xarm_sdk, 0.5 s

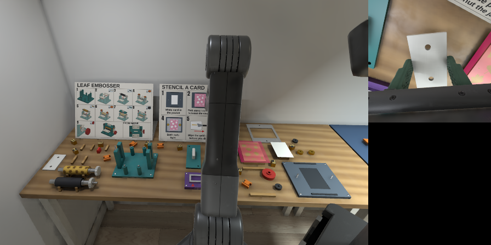R 337 -369 64, 0 0 -100, -24 -97 0, 57. Base. Camera -102 252 693, 63 -54 -56, -65 -76 0
arm.set_servo_cartesian([337.3, -369.2, 64.3, -179.8, -0.1, -14.1])
arm.set_gripper_position(440)
base.move(0.0, 0.0, 0.0)

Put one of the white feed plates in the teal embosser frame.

arm.set_servo_cartesian([388.9, -307.1, 135.7, -180.0, -0.1, 0.9])
arm.set_gripper_position(371)
base.move(-0.1, 0.0, 0.0)
